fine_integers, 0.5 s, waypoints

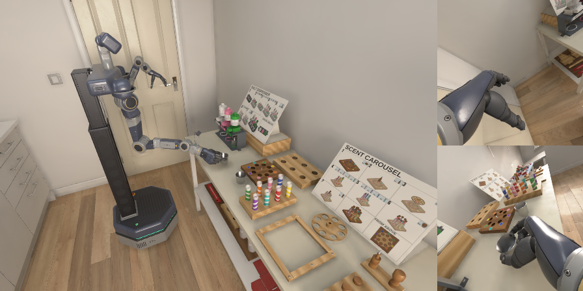R 540 -472 63, 91 0 -42, -1 -100 0, 31, tips 15 15 124, 15 78 125, 6 43 67, -10 40 60, -21 40 54. L 352 367 325, 0 0 -100, -100 0 0, 96, tips 15 12 123, 21 -106 124, 4 -106 125, -13 -107 122, -28 -104 102. Base. Camera 86 -1486 803, 33 79 -51, 91 -41 -4
53980,-47231,6306,-26509,135,-16854,3073,1515,1465,12401,1485,7752,12520,627,4324,6708,-972,4008,5966,-2122,3978,5398,35221,36746,32534,22196,-22196,-14,9600,1503,1200,12308,2111,-10567,12423,400,-10621,12530,-1255,-10690,12154,-2815,-10437,10222,0,0,0

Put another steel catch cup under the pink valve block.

55940,-35376,6578,-26530,124,-16870,1590,1612,2906,12211,1647,6515,12354,628,4374,6408,-971,4150,5691,-2133,4109,5093,35211,36828,32512,22197,-22196,-19,9600,1503,1200,12308,2111,-10567,12423,400,-10621,12530,-1255,-10690,12154,-2815,-10437,10222,3,-1,0
